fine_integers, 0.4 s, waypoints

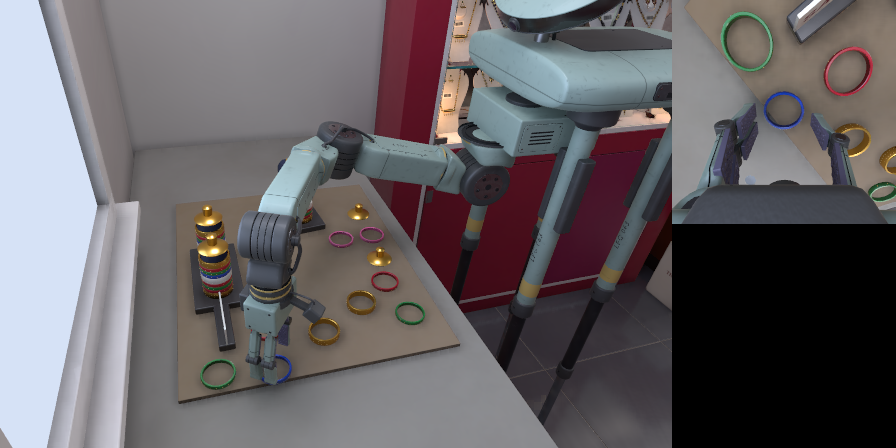R 753 318 52, 0 0 -100, -55 -84 0, 69. Base. Camera 811 860 691, -23 -79 -56, -97 25 4
75334,31822,5239,30087,-8949,-43,6937,0,0,0

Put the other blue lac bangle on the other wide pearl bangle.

75493,31608,2960,30102,-8949,-28,6937,1,0,0
